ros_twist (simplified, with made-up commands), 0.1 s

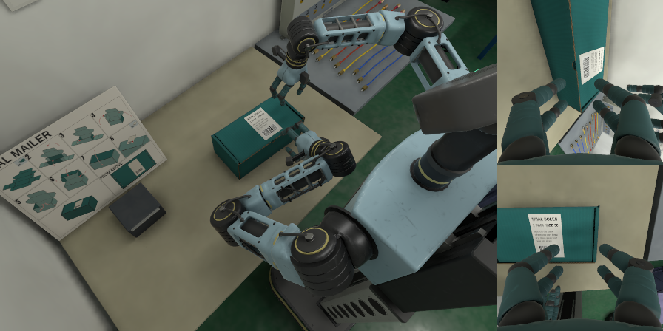R 498 -104 1012, 9 1 -100, -1 -100 -1, 55, tips 19 -36 131, 19 35 131, -19 35 131, -19 -35 131. L 384 -22 960, 78 -11 -62, 61 -9 79, 40, tips 19 28 131, 19 -28 131, -19 -28 131, -19 28 131. Base. Camera 74 395 1722, 37 -30 -88, -64 -77 -1

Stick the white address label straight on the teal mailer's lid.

right_twist: {linear: {x: 0.006, y: -0.145, z: 0.062}, angular: {x: 0.00, y: 0.00, z: 0.00}}
right_gripper: {position: 0.060}
right_thumb: {thumb_x: 0.000, thumb_y: 0.000, thumb_z: 0.000}
right_index: {index_x: 0.000, index_y: 0.000, index_z: 0.000}
right_middle: {middle_x: 0.000, middle_y: 0.000, middle_z: 0.000}
right_ring: {ring_x: 0.000, ring_y: 0.000, ring_z: 0.000}
left_twist: {linear: {x: 0.000, y: 0.000, z: 0.000}, angular: {x: 0.00, y: 0.00, z: 0.00}}
left_gripper: {position: 0.040}
left_thumb: {thumb_x: 0.000, thumb_y: 0.000, thumb_z: 0.000}
left_index: {index_x: 0.000, index_y: 0.000, index_z: 0.000}
left_middle: {middle_x: 0.000, middle_y: 0.000, middle_z: 0.000}
left_ring: {ring_x: 0.000, ring_y: 0.000, ring_z: 0.000}
cmd_vel: {linear: {x: 0.000, y: 0.000}, angular: {z: 0.00}}
